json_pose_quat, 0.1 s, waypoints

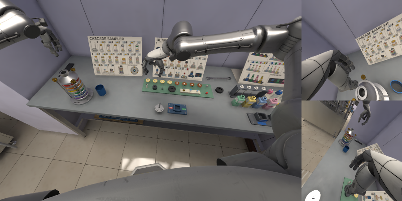R 601 -100 1072, 0 0 -100, 51 86 0, 57, tips 13 14 134, 25 88 136, 7 88 135, -11 44 71. L 764 389 1149, 0 0 -100, -99 -12 0, 36, tips 14 -25 134, 25 -77 135, 7 -77 135, -11 -43 71. Base. Camera 129 -11 1480, 58 -9 -81, -16 -99 0
{"right": {"position": [0.601, -0.100, 1.072], "rotation": [0.001, 0.262, 0.965, 0.000], "gripper": 0.057, "thumb": [0.013, 0.014, 0.134], "index": [0.025, 0.088, 0.136], "middle": [0.007, 0.088, 0.135], "ring": [-0.011, 0.044, 0.071]}, "left": {"position": [0.764, 0.389, 1.149], "rotation": [0.000, 0.749, -0.662, -0.001], "gripper": 0.036, "thumb": [0.014, -0.025, 0.134], "index": [0.025, -0.077, 0.135], "middle": [0.007, -0.077, 0.135], "ring": [-0.011, -0.043, 0.071]}, "base": [0.000, 0.000, 0.000]}

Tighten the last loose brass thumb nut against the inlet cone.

{"right": {"rotation": [0.000, 0.262, 0.965, -0.001], "thumb": [0.012, 0.014, 0.134], "index": [0.026, 0.087, 0.136], "middle": [0.007, 0.087, 0.135]}, "left": {"position": [0.770, 0.391, 1.146], "rotation": [-0.002, 0.779, -0.627, -0.003], "thumb": [0.014, -0.025, 0.133], "middle": [0.007, -0.078, 0.134]}, "base": [-0.001, -0.001, 0.000]}
